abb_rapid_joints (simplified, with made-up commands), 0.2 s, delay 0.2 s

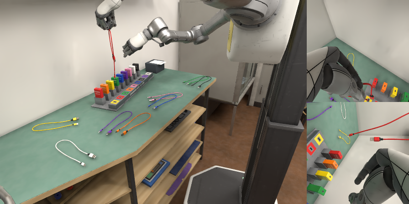R joints 38 45 -51 122 16 -58 -12, 666 -128 1078, 73 -22 -64, 28 96 0, 10, tips 15 32 134, 17 69 135, 7 47 81, -11 44 71. L joints 101 52 -81 99 -104 80 -53, 645 54 1247, 16 -44 -88, -69 -69 22, 0, tips 19 -48 123, 19 -58 125, 7 -48 68, -11 -47 60. Torso joints 847. Base. Camera 127 865 1373, 33 -82 -48, -94 -35 -4
T_ROB_R: MoveAbsJ [38.1,45.3,-51.0,121.9,16.2,-58.2,-12.0], v10, fine, tool0;
T_ROB_R: g_MoveTo 10.4;
T_ROB_R: Set_thumb [15.4,31.6,134.1];
T_ROB_R: Set_index [16.6,69.2,135.5];
T_ROB_R: Set_middle [6.8,47.2,80.6];
T_ROB_R: Set_ring [-10.9,43.7,71.2];
T_ROB_L: MoveAbsJ [101.2,51.7,-80.6,99.2,-104.1,79.5,-53.1], v10, fine, tool0;
T_ROB_L: g_MoveTo 0.0;
T_ROB_L: Set_thumb [19.1,-47.9,123.5];
T_ROB_L: Set_index [19.4,-58.4,124.6];
T_ROB_L: Set_middle [7.3,-48.2,68.0];
T_ROB_L: Set_ring [-11.1,-47.0,60.1];
Set_torso [846.5];
Set_base [0.0,0.0,0.0];

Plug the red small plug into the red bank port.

T_ROB_R: Set_thumb [15.3,31.6,134.1];
T_ROB_R: Set_index [16.4,69.7,135.5];
T_ROB_R: Set_middle [6.7,47.1,80.5];
T_ROB_R: Set_ring [-11.2,43.8,71.7];
T_ROB_L: MoveAbsJ [95.5,54.5,-78.3,94.5,-105.7,64.3,-73.6], v150, fine, tool0;
T_ROB_L: Set_thumb [23.9,-79.4,102.9];
T_ROB_L: Set_index [26.3,-29.0,102.1];
T_ROB_L: Set_middle [7.3,-48.0,67.8];
T_ROB_L: Set_ring [-11.1,-47.1,60.2];
Set_base [0.1,-0.1,0.0];
